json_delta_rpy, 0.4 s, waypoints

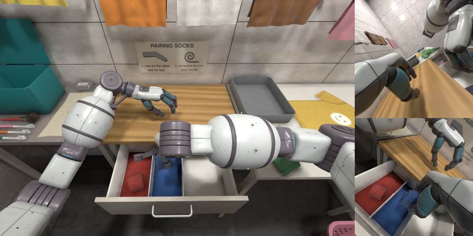R 502 45 842, -16 -4 -99, 96 24 -17, 18, tips 22 36 153, 30 74 155, 6 74 154. L 708 47 899, 0 -50 -87, 0 87 -50, 36, tips 21 -30 153, 30 -86 154, 6 -86 154. Base. Head 0 48. Camera 209 0 1408, 67 0 -74, 0 -100 0

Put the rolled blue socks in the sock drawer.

{"right": {"position": {"x": -8.5, "y": 3.3, "z": -117.7}, "rotation": {"roll": -0.2, "pitch": 0.7, "yaw": -0.4}, "grip": 0.13, "thumb": {"thumb_x": 0.0, "thumb_y": 1.5, "thumb_z": -0.3}, "index": {"index_x": 0.0, "index_y": -0.4, "index_z": -0.6}, "middle": {"middle_x": 0.0, "middle_y": -0.3, "middle_z": -0.5}}, "left": {"position": {"x": 0.0, "y": -0.2, "z": 0.0}, "thumb": {"thumb_x": 0.1, "thumb_y": 0.4, "thumb_z": 0.1}, "index": {"index_x": 0.0, "index_y": 0.1, "index_z": 0.0}, "middle": {"middle_x": 0.0, "middle_y": 0.1, "middle_z": 0.0}}, "base": {"forward": -0.1, "left": 0.0, "turn_left": 0.0}, "head": {"pan": 0.0, "tilt": -0.1}}
